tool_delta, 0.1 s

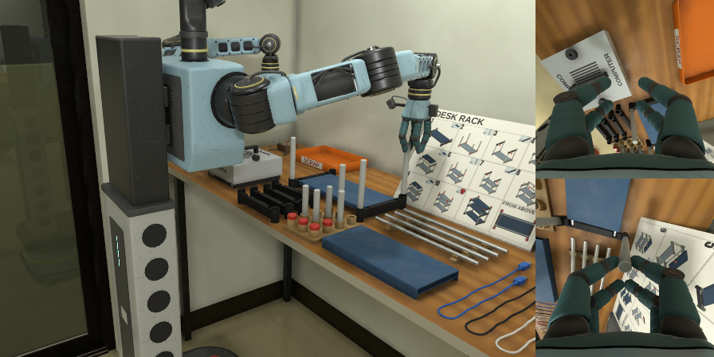R 405 334 1302, 0 100 -1, 65 1 76, 11, tips 19 -13 131, 19 14 131, -19 6 128, -19 -8 129. L 9 298 1641, 0 100 0, 98 0 22, 34, tips 19 25 131, 19 -25 131, -19 -25 131, -19 25 131. Base. Camera 1297, 0 31 95, 100 -1 0

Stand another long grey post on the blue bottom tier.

R500500508500500500489t500506498i500489496m500497499r500503499 L500500500500500500501t500500500i500500500m500500500r500500500 B500500500
